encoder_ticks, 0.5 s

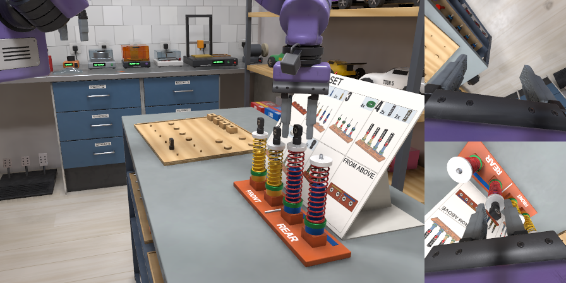R joints 137 44 -73 75 56 -68 -95, 185 -765 1021, 1 0 -100, -28 96 0, 32. L joints 155 13 23 102 -4 -72 49, 490 166 1153, 0 0 -100, 0 100 0, 94. Torso joints 838. Base. Camera -474 -966 1220, 82 48 -31, 50 -86 0
3610,2549,1213,2905,2681,1271,967,32,3811,2199,2310,3206,2002,1229,2600,94,838,0,0,2048

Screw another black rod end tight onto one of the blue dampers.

3669,2562,1224,2907,2595,1301,634,4,3811,2199,2310,3206,2001,1229,2600,94,838,0,0,2048
